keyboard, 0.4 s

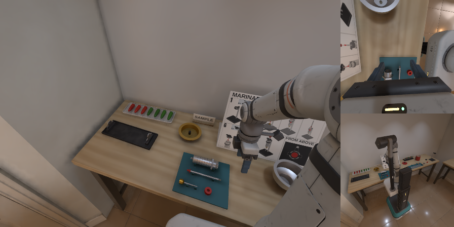R 281 546 311, 7 98 -20, -18 -19 -97, 72. Base. Head 16 43. Camera 693, 0 68 73, 100 0 0

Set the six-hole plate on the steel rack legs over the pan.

> d85 f2 s44 i2 e8 j2
